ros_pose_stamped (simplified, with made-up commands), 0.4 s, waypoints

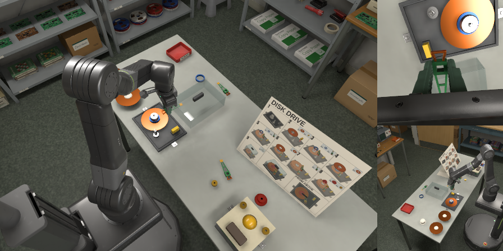R 425 186 164, 0 0 -100, 17 99 0, 22. Base. Camera 81 -389 1100, 33 41 -85, 79 -62 1
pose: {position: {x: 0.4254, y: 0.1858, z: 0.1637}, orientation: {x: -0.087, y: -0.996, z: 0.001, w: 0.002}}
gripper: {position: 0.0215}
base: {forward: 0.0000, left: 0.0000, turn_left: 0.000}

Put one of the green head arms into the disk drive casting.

pose: {position: {x: 0.3639, y: 0.1844, z: 0.1131}, orientation: {x: 0.238, y: -0.971, z: 0.001, w: 0.000}}
gripper: {position: 0.0000}
base: {forward: 0.0000, left: 0.0002, turn_left: 0.001}
